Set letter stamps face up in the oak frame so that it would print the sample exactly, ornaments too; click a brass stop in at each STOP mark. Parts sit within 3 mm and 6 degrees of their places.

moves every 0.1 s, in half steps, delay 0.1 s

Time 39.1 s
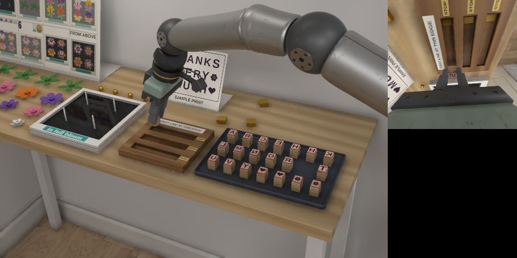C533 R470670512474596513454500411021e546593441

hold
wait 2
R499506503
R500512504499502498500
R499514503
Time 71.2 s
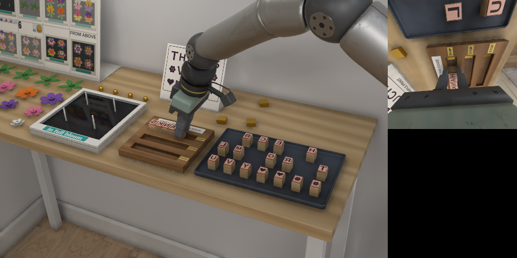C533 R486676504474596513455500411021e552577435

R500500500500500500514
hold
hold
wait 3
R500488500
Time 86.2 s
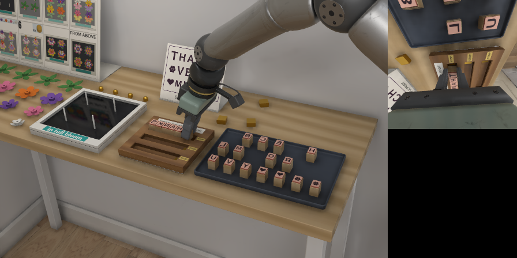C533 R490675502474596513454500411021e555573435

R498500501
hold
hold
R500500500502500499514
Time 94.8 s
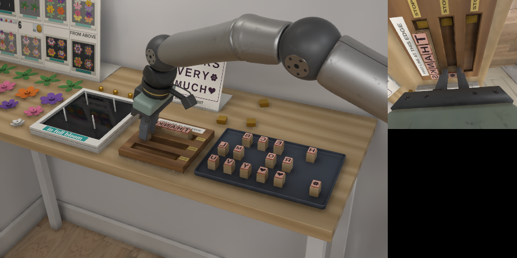C533 R465675503474596513454500411021e543593436

hold
hold
hold
hold
hold
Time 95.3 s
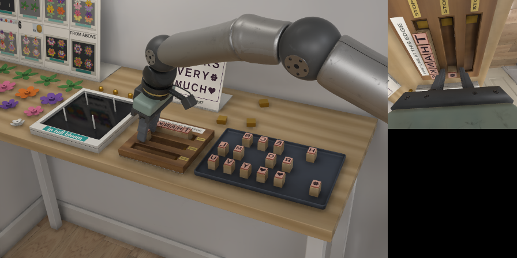C533 R465675503474596514454501411035e543593436

R500490500
R502476499
R513460490
R531452480e517436472
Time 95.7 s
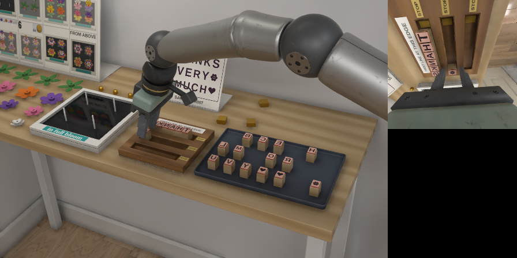C533 R465672503474596514454501411035e543591435

R555464464e526416462
R574486452e538408460
R582498447498498501500e543416462
R584500446
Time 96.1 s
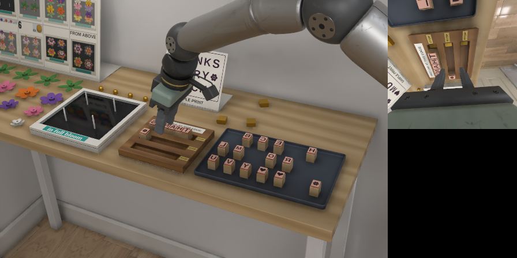C533 R479666494474595514454501411035e550574428

R584500446
R582500447
R582500447499498498500
R584500446
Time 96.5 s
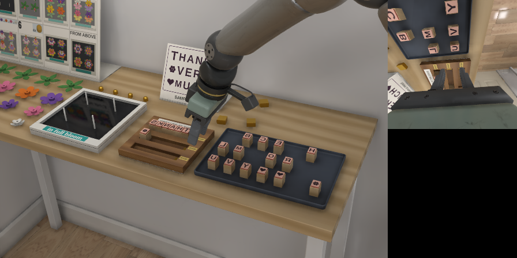C533 R497666482473595513455500411035e561558421

R582500447
R579502448
R569508456
R554514468
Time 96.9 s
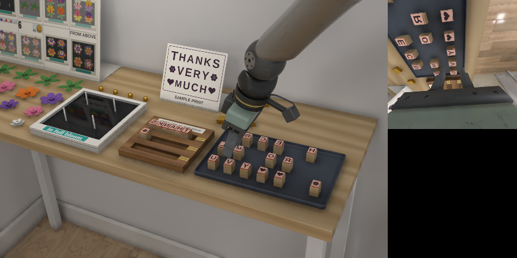C533 R515666470473595513456500410035e573547415

R531518481
R512518491
R503512497
R500504500500498500500
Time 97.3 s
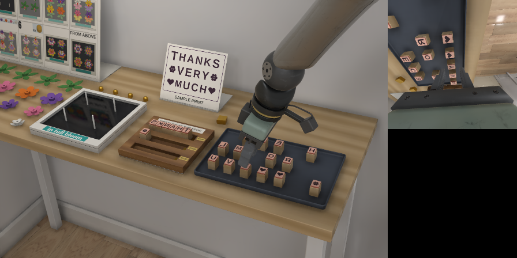C533 R521670467474596513455500411035e577545415

hold
hold
hold
R500508500
R501518502
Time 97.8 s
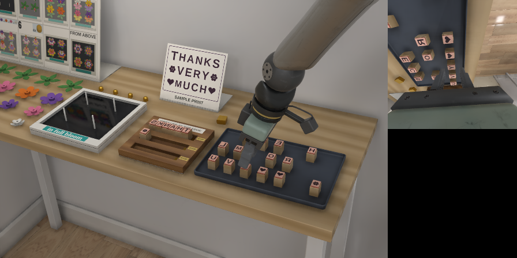C533 R521670467474596513456500410035e577545416

R501526502
R503528501
R500524500
R501514502
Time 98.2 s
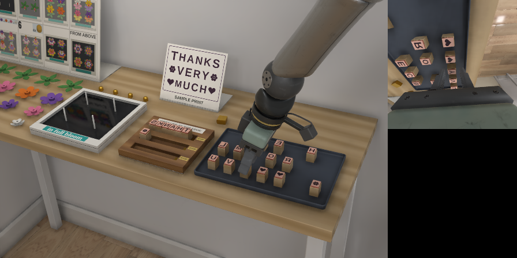C533 R521675467474596513456500410035e575547419

R500506500
hold
hold
R500500500500500500465
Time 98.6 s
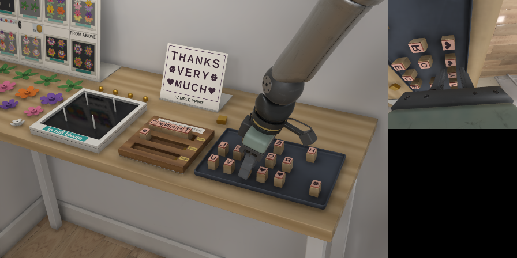C533 R521677467474596513456500410035e574548420

hold
hold
hold
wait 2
R500488500
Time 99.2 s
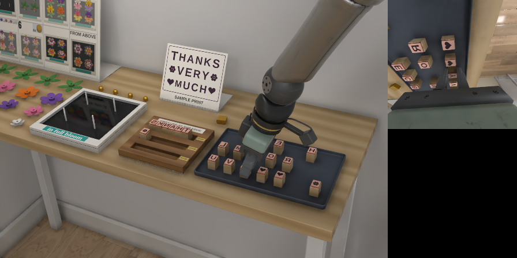C533 R521677467474596513456500410021e574548420

R500474500
R493454505
R484444513
R457456527
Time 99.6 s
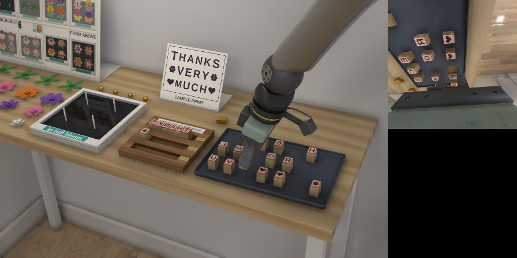C533 R520670468473596513456500410021e576546417

R429480545
R418496553499502498500e439542515
R418498553500502500500
R416500554
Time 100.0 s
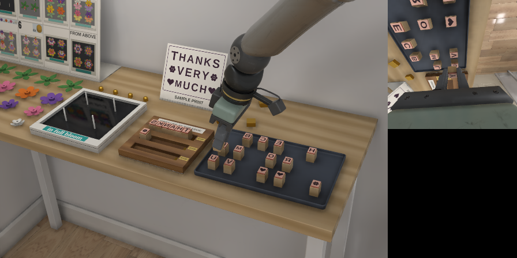C533 R505665478475596513455500410021e569551417

R417502556
R418500553501502502500
R418500553
R418500553
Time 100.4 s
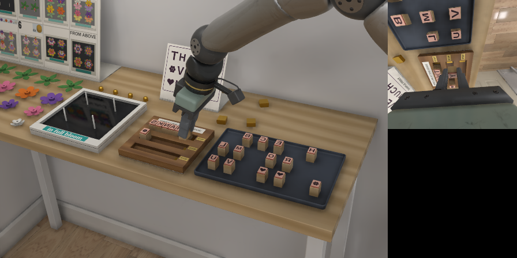C533 R487665490474596513455500411021e557563423

R421504550
R439516541
R460530529
R477530513501502502500
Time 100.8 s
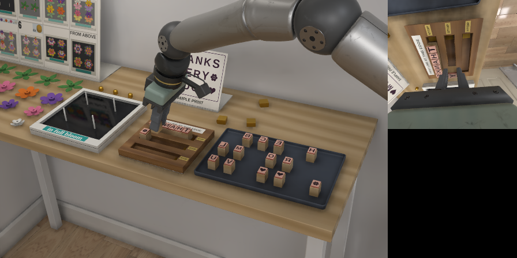C533 R471668499475596513455500411021e547580431

R493522503
R500510500
hold
R500502500
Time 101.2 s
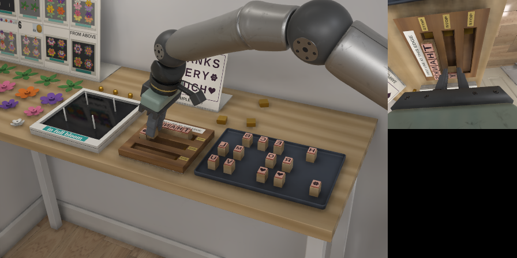C533 R469672500474596513454500411021e545585433

hold
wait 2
R500504500
R499510503
R499514503
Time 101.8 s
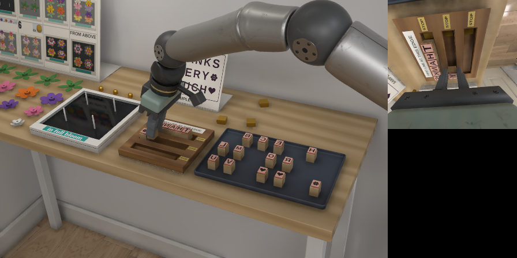C533 R469673500474596513454500411021e545585433

R500514500
R500510500
R498506501
R496504501
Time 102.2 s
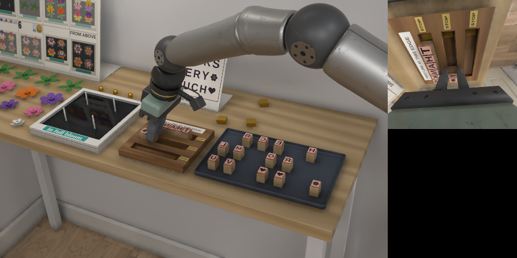C533 R469675501474596513454500411021e545587434

hold
R499502503
hold
R500500500
hold
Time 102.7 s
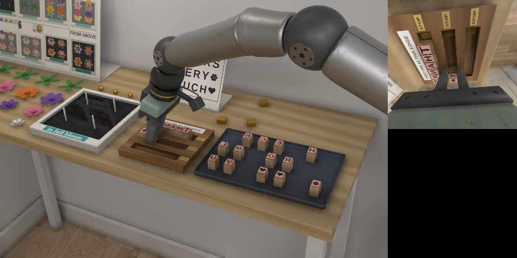C533 R469676501474596513454500411021e545587434

R500500500500500500514
hold
hold
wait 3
R500488500
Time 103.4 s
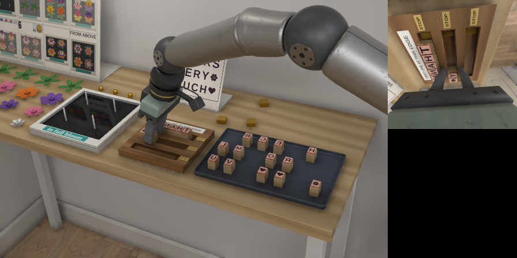C533 R469676501474596513454500411035e545587434

R504474499
R519458493
R537450484
R563466474500498500500e533426468
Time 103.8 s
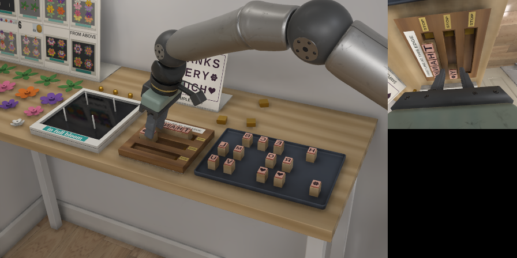C533 R471670500474596513454500411035e546583433

R583488466
R594498461
R597498462
R595500463
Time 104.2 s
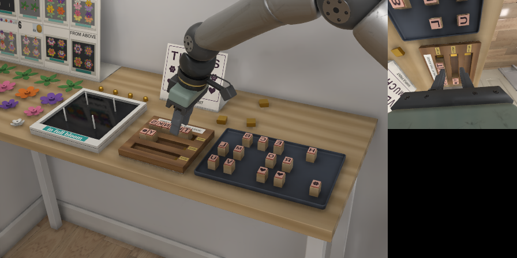C533 R485666494473595513455500411035e556566426

R594500461499498498500
R595500463
R593500462
R594500461
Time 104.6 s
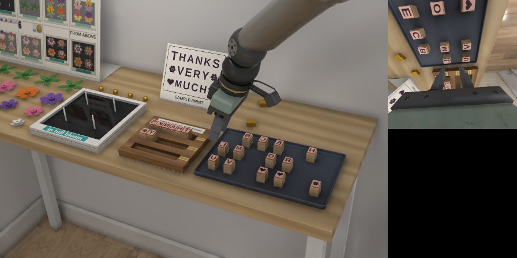C533 R509666485473595513455500411035e569553422

R593500462
R593500464
R591502465499498498500
R579508467
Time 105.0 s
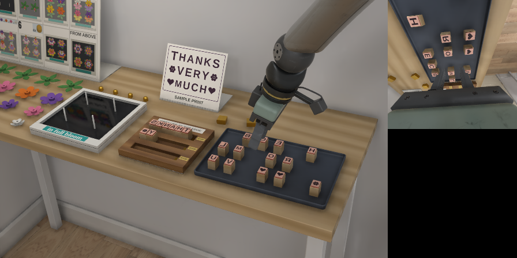C533 R530666477474596513455500411035e583544419

R562514476
R537516486
R515516494
R504512499
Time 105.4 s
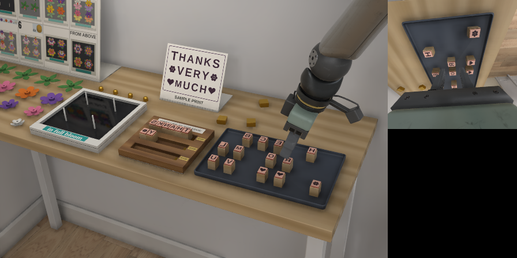C533 R544668471474596513456500410035e591540418

R502506499
hold
hold
R500508500
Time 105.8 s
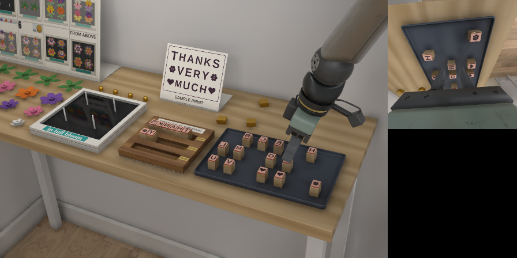C533 R545670471474596513456500410035e590541419

R501516502
R501526502
R501530502
R500524500
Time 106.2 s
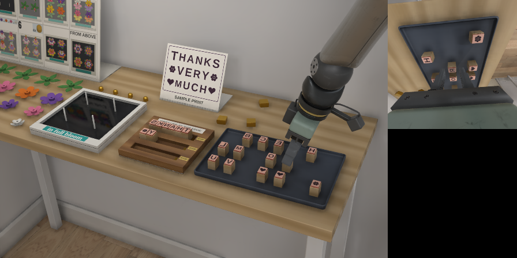C533 R545673471474596513456500410035e589542422

R500514500
hold
hold
R500500500501500502465
